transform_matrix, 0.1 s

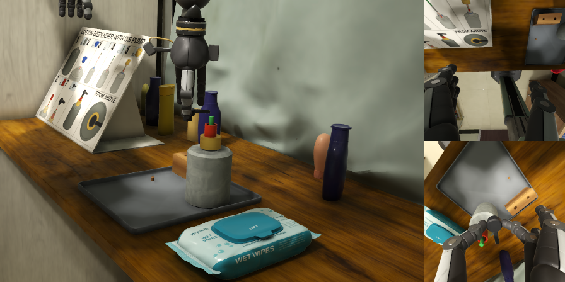R 546 -101 196, 2 4 -100, 54 84 5, 23, tips 0 -21 145, 23 79 145, 0 19 146, -23 77 145. L 419 246 374, 0 0 -100, 0 -100 0, 126, tips 0 76 145, 23 -74 147, 0 -74 147, -23 -74 147. Base. Camera 93 -951 389, 50 83 -26, 86 -51 5
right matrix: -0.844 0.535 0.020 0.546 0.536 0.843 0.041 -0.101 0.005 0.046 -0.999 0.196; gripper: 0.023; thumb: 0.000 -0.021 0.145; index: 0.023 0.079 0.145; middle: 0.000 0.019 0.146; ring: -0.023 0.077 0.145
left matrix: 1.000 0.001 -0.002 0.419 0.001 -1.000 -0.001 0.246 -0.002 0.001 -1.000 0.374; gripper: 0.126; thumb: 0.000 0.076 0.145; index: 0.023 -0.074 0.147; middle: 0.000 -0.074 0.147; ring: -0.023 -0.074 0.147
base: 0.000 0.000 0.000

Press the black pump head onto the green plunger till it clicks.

right matrix: -0.612 0.790 0.032 0.554 0.791 0.611 0.030 -0.118 0.004 0.044 -0.999 0.215; gripper: 0.008; thumb: 0.000 -0.007 0.140; middle: 0.000 -0.002 0.138; ring: -0.023 0.078 0.145
left matrix: 1.000 0.001 -0.001 0.419 0.001 -1.000 0.000 0.246 -0.001 0.000 -1.000 0.374
